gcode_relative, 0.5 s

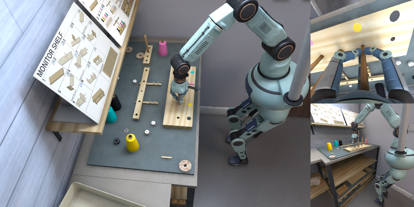R 467 192 943, 1 0 -100, 76 64 1, 6, tips 0 -9 146, 11 6 145, -11 5 146. Base. Camera 463 1076 2053, 9 -61 -79, -100 -6 -8

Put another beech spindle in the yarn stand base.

G91 G1 X0.0 Y-0.1 Z-22.9 A0.0 B0.0 C0.0 S0.0
M100 (thumb) 0.0 -1.1 0.6
M100 (index) 1.8 1.3 1.2
M100 (middle) -0.4 1.0 0.1
